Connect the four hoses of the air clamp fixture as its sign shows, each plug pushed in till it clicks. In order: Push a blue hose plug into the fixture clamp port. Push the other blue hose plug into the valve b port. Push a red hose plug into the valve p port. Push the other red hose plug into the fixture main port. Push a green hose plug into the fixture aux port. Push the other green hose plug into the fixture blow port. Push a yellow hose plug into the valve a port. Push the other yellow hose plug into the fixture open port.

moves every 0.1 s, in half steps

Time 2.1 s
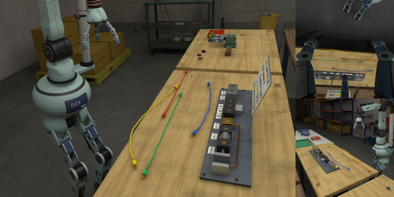C527 R440581565500600500569500573142t500418647i571541647m429541647e374511621

Rt500501500i499500500m501500500
R500500500500510500500t500512500i490494500m510494500
R500500500500524500500
R500500500500532500500t500511499i491495499m509495499
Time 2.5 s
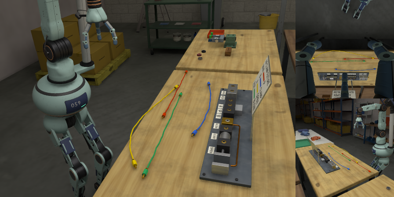C527 R440581565500600500577500564126t500429647i561535647m439535647e374511621

R500500500500534500500t500507499i491495499m509495499
R500500500500526500500t500506500i490495500m510495500
R500500500500512500500t500505500i490494500m510494500
Rt500506500i489494500m511494500
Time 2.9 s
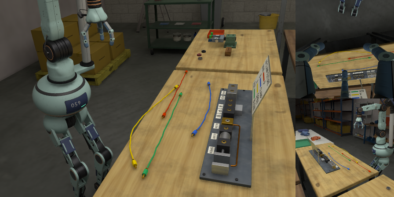C527 R440581565500600499586500551105t500436647i551530647m449530647e374511621

Rt500507500i490494500m510494500
Rt500508500i490494500m510494500
Rt500508500i490494500m510494500 B503500502
Rt500508500i490494500m510494500 B511499509
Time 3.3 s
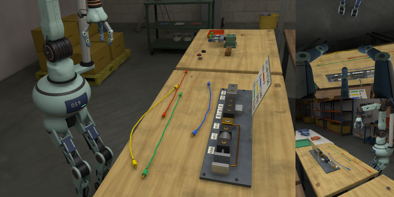C527 R440581566501600499585500552080t500446646i539523647m461523647e374511621

Rt500509500i490494500m510494500 B522499519
Rt500509500i490494500m510494500 B534499529
Rt500512500i490494500m510494500 B545499537
Rt500512500i489494500m511494500 B553498544
